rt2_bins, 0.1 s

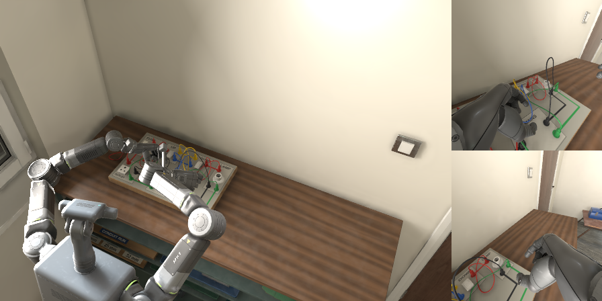R 568 -104 1068, 59 9 -81, 23 -97 6, 22, tips 15 21 124, 15 73 126, 6 43 74, -10 40 65, -22 39 59. L 621 93 985, -14 -62 -77, -95 31 -8, 23, tips 15 -20 124, 15 -73 125, 6 -43 75, -10 -40 66, -21 -39 59. Base. Camera -317 -672 2364, 61 29 -74, 45 -89 2

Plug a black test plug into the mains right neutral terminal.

0 121 125 135 128 128 128 214 128 130 128 128 126 128 128 128 128 128 128 128 128 128 128 128 131 141 128 128 128 211 128 127 128 128 130 128 128 128 128 128 128 128 128 128 128 128 128 128
